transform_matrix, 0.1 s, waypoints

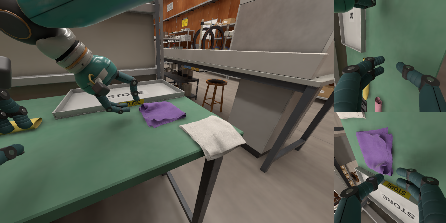R 537 -82 60, 24 -57 -78, 0 81 -59, 24, tips 0 -21 145, 12 20 146, -12 20 146. L 417 109 88, 61 -6 -79, -79 -6 -61, 22, tips 0 20 145, 12 -19 146, -12 -19 146. Base. Head -26 29. Camera 190 -39 206, 79 -38 -48, -44 -90 0
right matrix: -0.972 -0.001 0.236 0.537 -0.140 0.806 -0.575 -0.082 -0.190 -0.592 -0.783 0.060; gripper: 0.024; thumb: 0.000 -0.021 0.145; index: 0.012 0.020 0.146; middle: -0.012 0.020 0.146
left matrix: 0.005 -0.792 0.611 0.417 -0.996 -0.056 -0.064 0.109 0.085 -0.608 -0.789 0.088; gripper: 0.022; thumb: 0.000 0.020 0.145; index: 0.012 -0.019 0.146; middle: -0.012 -0.019 0.146
base: 0.000 0.000 0.000
head: -0.451 0.498

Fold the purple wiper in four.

right matrix: -0.971 -0.002 0.238 0.527 -0.094 0.922 -0.375 -0.091 -0.218 -0.386 -0.896 0.099; gripper: 0.026; thumb: 0.000 -0.022 0.145; middle: -0.012 0.020 0.147
left gripper: 0.024; thumb: 0.000 0.021 0.145; middle: -0.012 -0.020 0.146
head: -0.449 0.498
